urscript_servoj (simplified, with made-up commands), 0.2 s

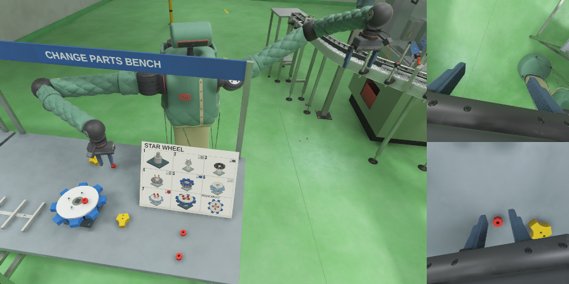R joints 96 91 -96 136 -91 89 46, 483 -453 79, 1 0 -100, 0 -100 0, 38. L joints 35 119 -11 98 119 -112 2, 417 738 515, 0 0 -100, 0 -100 0, 110. Torso joints 583. Base. Camera 1390 -73 970, -74 12 -66, 14 99 3
right: servoj([1.6722, 1.5799, -1.6808, 2.3765, -1.5863, 1.5595, 0.7958])
right: rq_move(167)
left: servoj([0.6066, 2.0755, -0.1863, 1.7055, 2.0792, -1.9465, 0.0314])
left: rq_move(0)
set_torso([0.583])
set_base([0.000, 0.000, 0.0000])

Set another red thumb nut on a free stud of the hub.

right: servoj([1.6304, 1.6307, -1.6936, 2.4436, -1.6260, 1.5316, 0.6394])
left: servoj([0.6031, 2.0752, -0.1845, 1.7048, 2.0786, -1.9459, 0.0315])
set_base([0.000, 0.000, -0.0001])
